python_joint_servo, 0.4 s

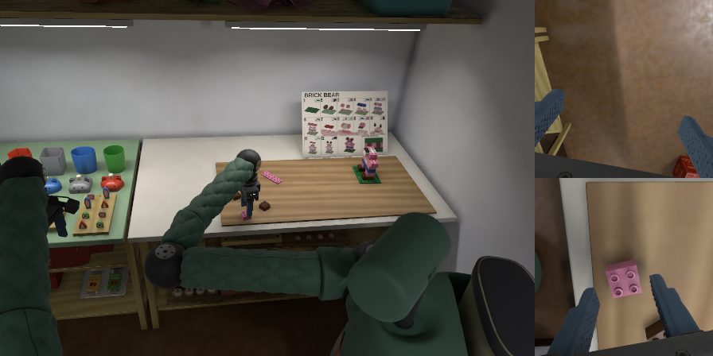R joints 90 -14 87 121 -91 -93 41, 511 -634 55, 0 0 -100, 53 -85 0, 50. L joints 113 15 -93 72 110 -99 58, 865 -52 326, 0 0 -100, 0 100 0, 110. Torso joints 454. Base. Camera 268 564 1071, 12 -81 -58, -98 -18 6
right.servo_j([1.564, -0.251, 1.513, 2.105, -1.581, -1.624, 0.724])
right.gripper.move(0.050)
left.servo_j([1.969, 0.261, -1.623, 1.252, 1.914, -1.734, 1.010])
left.gripper.move(0.110)
torso.move(0.454)
base.move(0.000, 0.000, 0.000)

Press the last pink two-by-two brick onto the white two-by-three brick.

right.servo_j([1.549, -0.250, 1.529, 2.103, -1.559, -1.616, 0.734])
left.servo_j([1.969, 0.260, -1.624, 1.251, 1.914, -1.734, 1.009])
